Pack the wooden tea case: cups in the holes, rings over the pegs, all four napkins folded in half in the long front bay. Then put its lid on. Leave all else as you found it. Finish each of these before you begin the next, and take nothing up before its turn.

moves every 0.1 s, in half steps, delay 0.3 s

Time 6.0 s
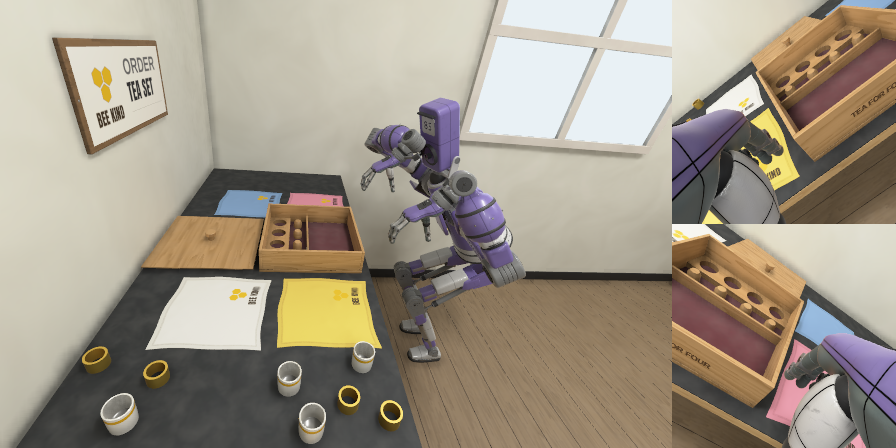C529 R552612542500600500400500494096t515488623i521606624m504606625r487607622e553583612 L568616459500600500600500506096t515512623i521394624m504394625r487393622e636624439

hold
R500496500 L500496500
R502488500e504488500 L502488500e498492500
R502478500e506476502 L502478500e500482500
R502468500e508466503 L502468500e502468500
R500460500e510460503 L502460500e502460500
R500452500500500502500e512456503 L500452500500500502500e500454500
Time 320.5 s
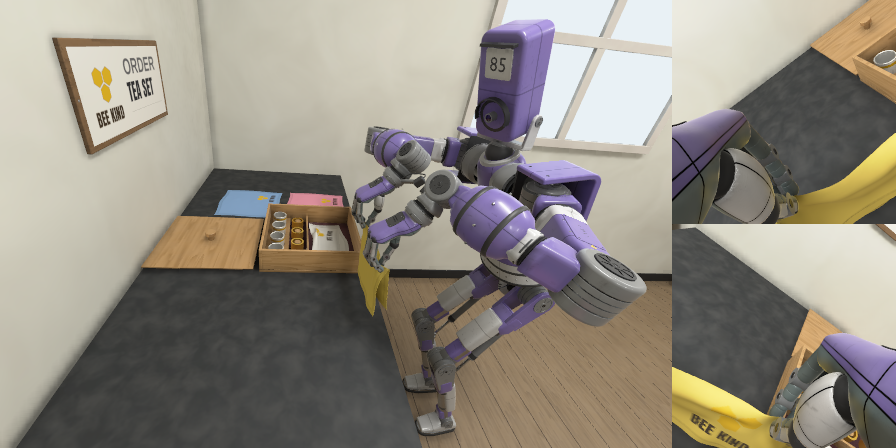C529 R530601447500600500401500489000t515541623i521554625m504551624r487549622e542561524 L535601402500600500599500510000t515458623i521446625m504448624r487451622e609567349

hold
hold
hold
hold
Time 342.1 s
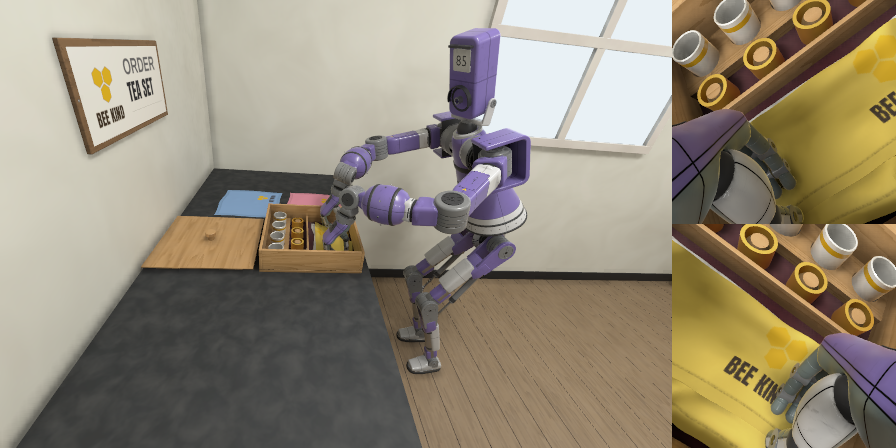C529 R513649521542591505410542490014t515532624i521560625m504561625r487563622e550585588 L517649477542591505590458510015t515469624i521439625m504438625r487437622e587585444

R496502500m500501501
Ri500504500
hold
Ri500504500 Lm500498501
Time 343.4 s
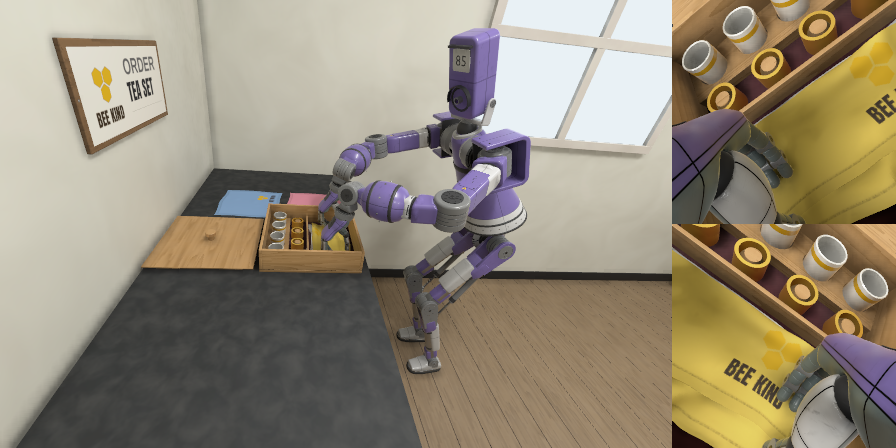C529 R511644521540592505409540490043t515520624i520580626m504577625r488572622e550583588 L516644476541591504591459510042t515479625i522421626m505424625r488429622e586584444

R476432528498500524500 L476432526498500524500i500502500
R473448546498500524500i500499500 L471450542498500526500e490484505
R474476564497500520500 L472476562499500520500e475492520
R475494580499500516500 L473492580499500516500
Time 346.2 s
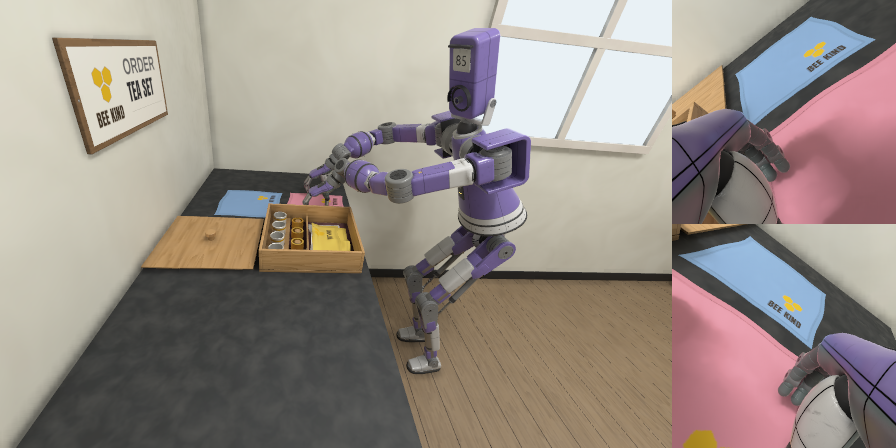C529 R487650603500600500400500492056t515511624i521582625m504582625r488583622e570581650 L491650558500600500600500509055t515488624i521418625m504418625r488417622e562591500

hold
hold
hold
R500504500 L500504500
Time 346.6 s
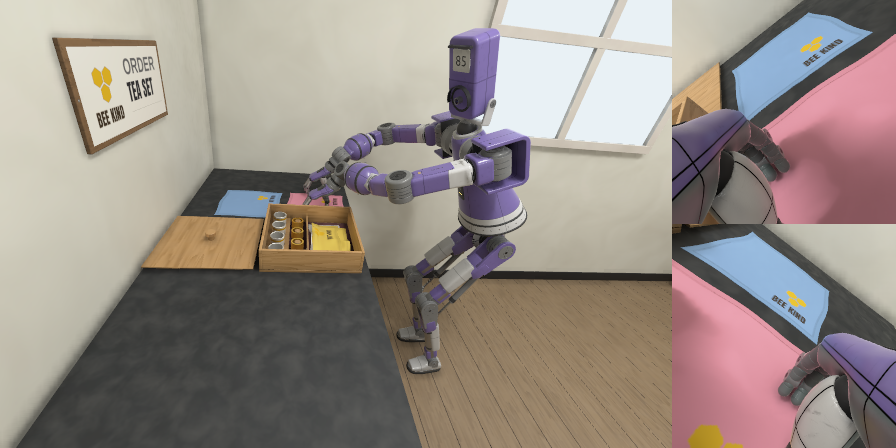C529 R487652603499600500400499492056t515511624i521582625m504582625r488583622e569582649 L491652558500600500600500509055t515488624i521418625m504418625r488417622e563592501

R500508500 L500506500
R500508500 L500508500
R500506500 L500508500
R500508500 L500510500
R500510500 L500512500t501500500
Rt501500500
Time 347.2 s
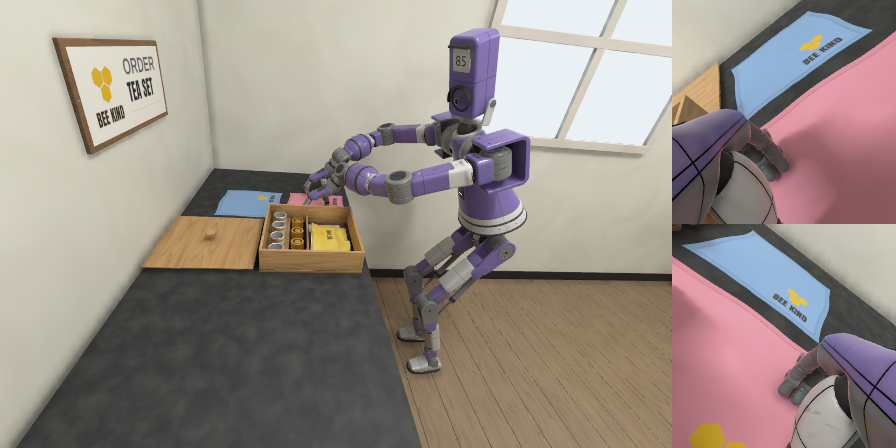C529 R487653603499600500400499492056t515511624i521582625m504582625r488583622e569582649 L491653558500600500600500509055t515488624i521418625m504418625r488417622e563593501

L502510500t501500500m501499501
hold
hold
L500510500
R500510502500500498500 Lt501501500
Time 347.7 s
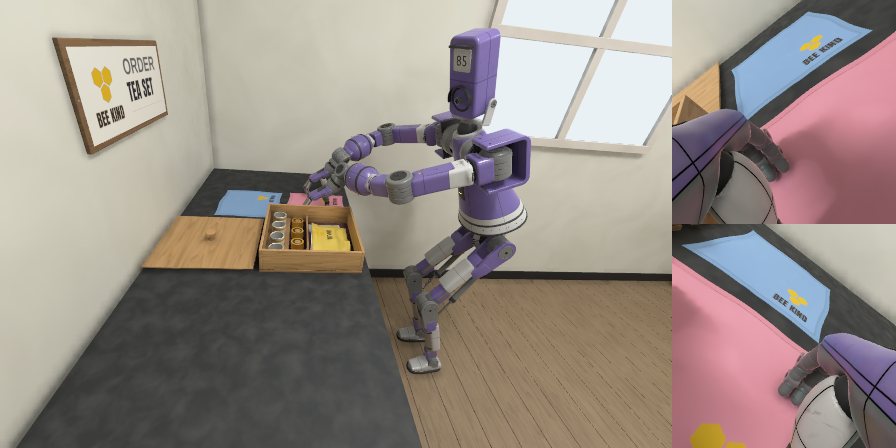C529 R487653603499600500400499492056t514511624i521582625m504582625r488583622e569582649 L491653558500600500600500509055t515488624i521418625m504418625r488417622e563593501

hold
hold
Rt501503500i500497500m500498500r500497500 Lt501497500i500503500m500502501r500503500
Rt501509500i500492500m500492500r500492500 Lt500491500i500508500m500508500r500508500
Rt500512500i500488500m500489500r500488500 Lt500488500i500512500m500512500r500512500
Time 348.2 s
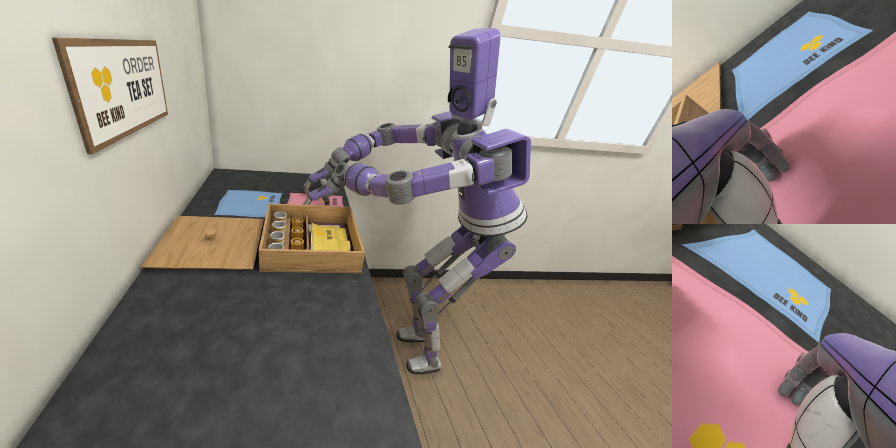C529 R487653603500600500400500492056t515511624i521582625m504582625r488583622e569582649 L491653558499600500600501509055t515489624i521418625m504418625r488417622e563593501

Ri500488500m500488500r500488500 Lt500488500i500512500m500505500r500512500
Rt500499500i500488500m500488500r500487500 Lt500489500i500512500m500499500r500513499
Ri500487500m500489500r500487500 Lt501489500i500512500m500496500r500513499
Ri500499500m500489501r500492500 L500512498500500500500t501488500i500511500r500511500
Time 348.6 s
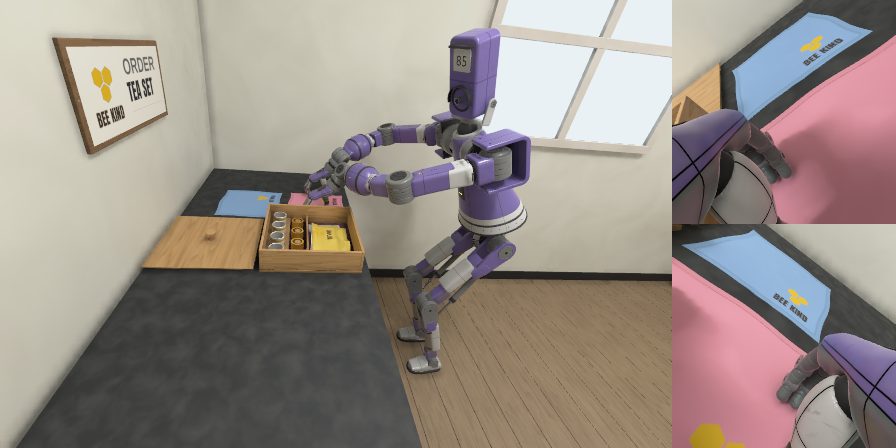C529 R487653603500600500400500492046t514514625i521575625m504575625r488573622e569582649 L491653558499600500600501509044t515484624i521427625m504422626r488427622e563593501

Rt501505500i500495499m500501500r500499499 Lt501486500i500501500r500505500
Rt501513499i500492498m500501499r500501500 Lt500485499r500503500
Rt501518497i499488497m500500498r500501500 Lt501493498i500507498m500503500r500495500
R502510500500500498500t501517497i499487497m500497499r500499500 Lt502488496i500511498m500506499r500496500
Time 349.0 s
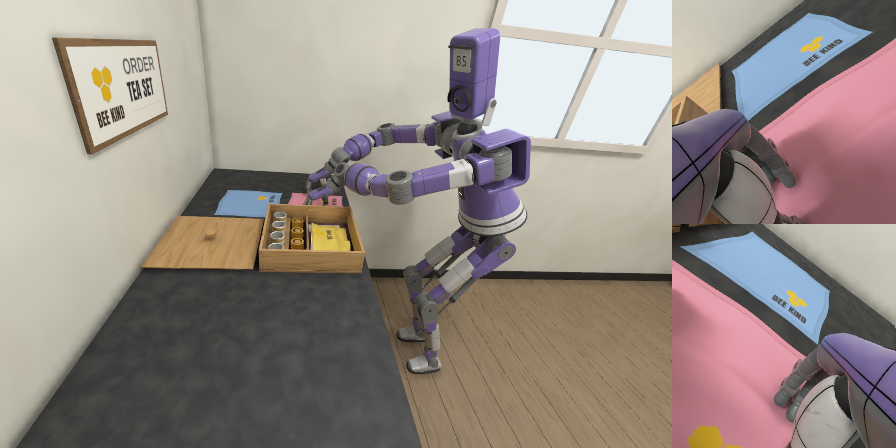C529 R487653603499600500400499492039t514512624i521571626m504562626r488560622e569582649 L491653558499600500600501509034t515477625i521436627m504419625r488441622e563593501

R500510500t501513497i499489497m500496499r500498500 L496512496498500502500t502483495i499514497m500507499
Rt501508499i500492499m500497500r500497500
R500508502500500500500t500505499i500494499m500497500r500497500 L498510498
Rt500504500i500494499m500497500r500497500 Li500504499m500503500r500501500
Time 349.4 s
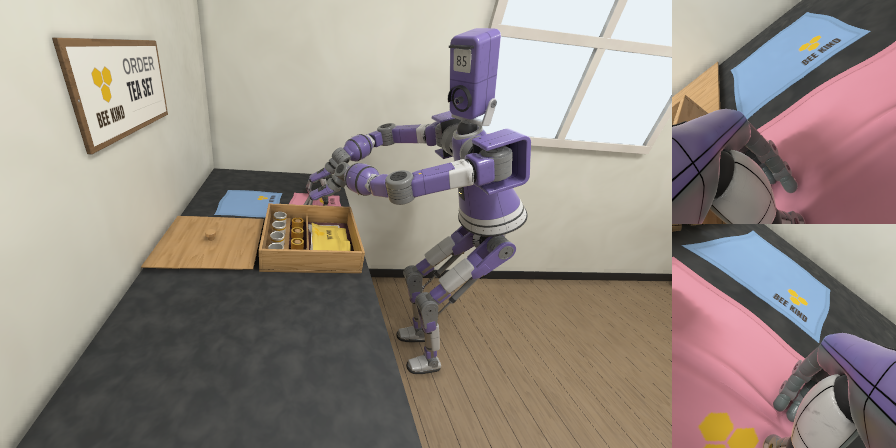C529 R487653603499600500400499492019t516529622i520563624m504562624r487561622e569583649 L492653558500600500600500509024t514473624i521444625m504422625r488438622e563593501

Rt500504500i500494499m500496500r500497500 Lt501492498i500505499
Ri500494499r500497500 Lt501491497i500506498m500502500r500502500
R502506502502500500500t500504499i500494499m500496500r500497500 L500510496500500502500i500506498m500503500
Rt500505499i500493499m500496500r500496500 Li500506498r500502500
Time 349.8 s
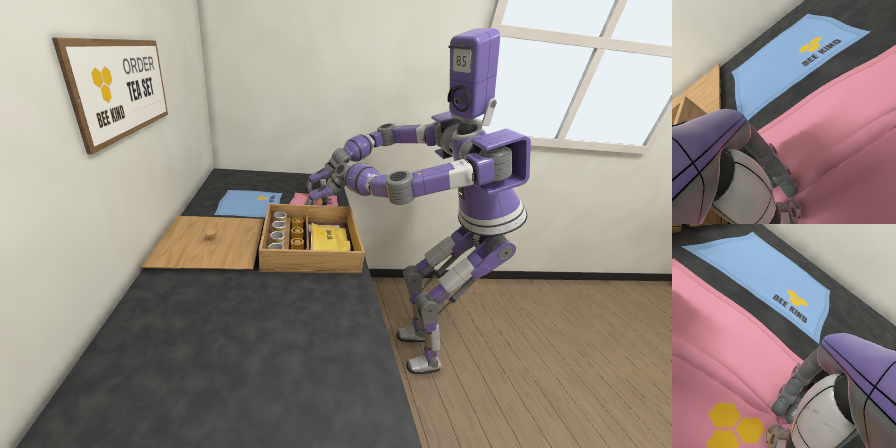C529 R487654603499600499400499492008t517535621i520558624m504559624r487557622e569583649 L491653558498600500600501508011t515464623i520447624m504427625r488439622e563593501

R502508502500500500500m500496500
Rt500505499i500494498m500497499r500497500 Lt500491498i499507498
Rt500506499i500493498m500496499r500497500 Lt500491497
Lt500490497m500501499r500501500
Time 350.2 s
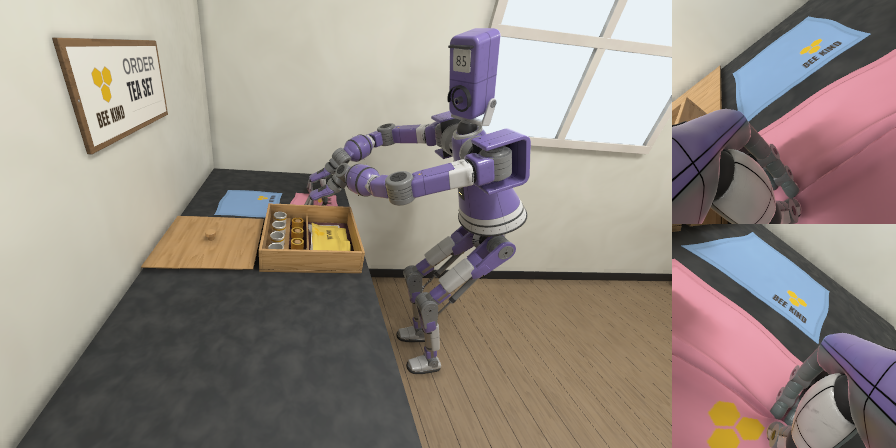C529 R487653603498600500400498492002t517537622i521555624m504554624r487553622e569583649 L491653558497600500600503508009t516463623i521448625m504429625r488441622e563593500

Rt500506498 Li499508497m500502500r500502500
Rt500507498i499492498m500497500r500498500
Li500508497m500501500
Rt500508498r500498500 Lt501490497
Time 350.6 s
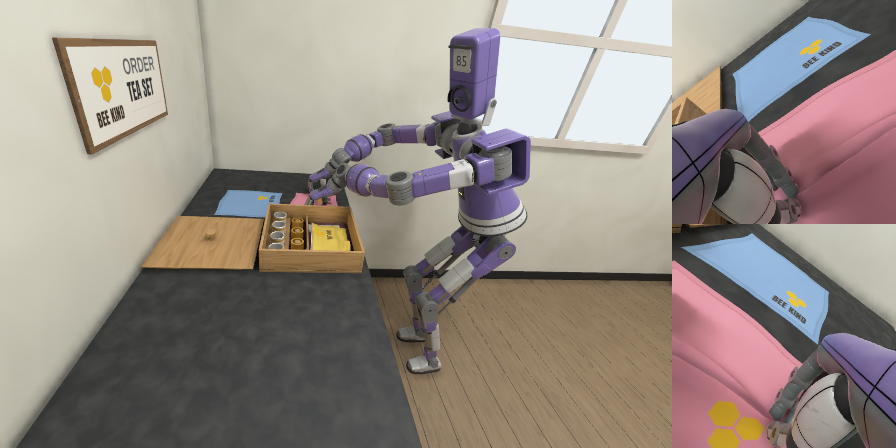C529 R487653603498600500400498492000t517538622i521554625m504551623r487550622e570583649 L491653558497600501600503508008t516462623i521448625m504430624r488442622e563593500

Rt500508498
Rt499505499i500494498 Lm500501500
Rt499502500i500495499 Lt500494498i499506498
Rt499501500i500496499 Lt500494498r500501500
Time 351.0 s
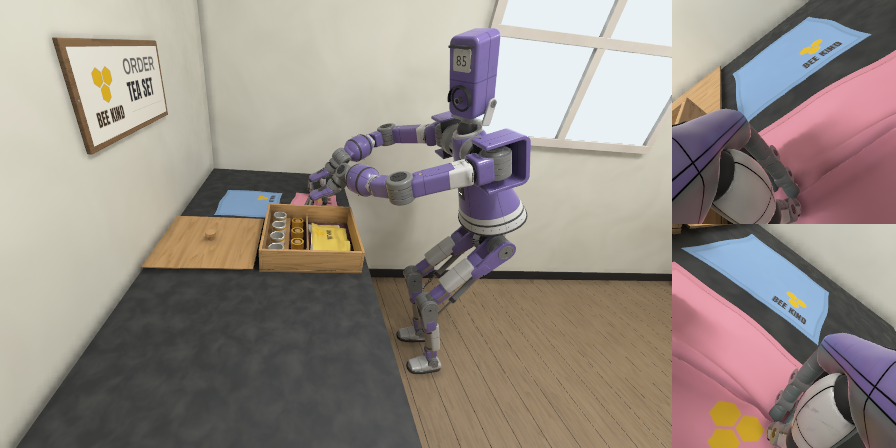C529 R487653603498600499400498491000t517538623i521553625m504549624r487548622e570583649 L491653558497600501600503508002t516458622i521450624m504431624r488443622e563593500

Rt499500500m500500501 Li499507498m500501500
Rt499500500i500498499 Lt502493498
Ri500498500 Li499507497m500501500
Rt499499501 Li499508497m500501500r500501500
